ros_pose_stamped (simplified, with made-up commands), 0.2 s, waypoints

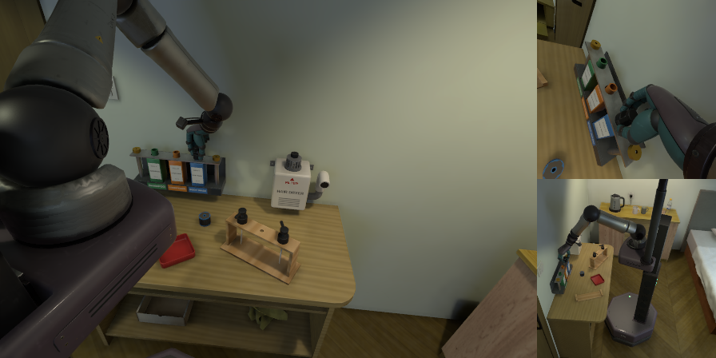R 581 162 203, 3 4 -100, 48 87 5, 22, tips 15 26 124, 23 63 124, 6 63 124, -10 43 56, -22 42 51. Base. Camera -127 -327 676, 79 25 -55, 35 -93 8
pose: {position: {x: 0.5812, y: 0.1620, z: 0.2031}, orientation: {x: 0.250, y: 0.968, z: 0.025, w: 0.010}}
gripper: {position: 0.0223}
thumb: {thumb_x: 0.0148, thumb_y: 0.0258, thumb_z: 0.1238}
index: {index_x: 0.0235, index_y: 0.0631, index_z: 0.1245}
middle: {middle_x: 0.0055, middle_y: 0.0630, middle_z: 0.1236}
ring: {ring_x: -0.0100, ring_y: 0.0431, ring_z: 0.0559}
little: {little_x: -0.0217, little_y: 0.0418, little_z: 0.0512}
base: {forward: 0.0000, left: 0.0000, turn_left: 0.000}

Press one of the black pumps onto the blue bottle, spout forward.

pose: {position: {x: 0.5787, y: 0.1614, z: 0.1793}, orientation: {x: 0.249, y: 0.968, z: 0.023, w: 0.009}}
gripper: {position: 0.0071}
thumb: {thumb_x: 0.0178, thumb_y: 0.0538, thumb_z: 0.1148}
index: {index_x: 0.0215, index_y: 0.0511, index_z: 0.1215}
middle: {middle_x: 0.0055, middle_y: 0.0500, middle_z: 0.1196}
ring: {ring_x: -0.0104, ring_y: 0.0427, ring_z: 0.0558}
little: {little_x: -0.0213, little_y: 0.0417, little_z: 0.0512}
base: {forward: 0.0001, left: 0.0001, turn_left: 0.000}
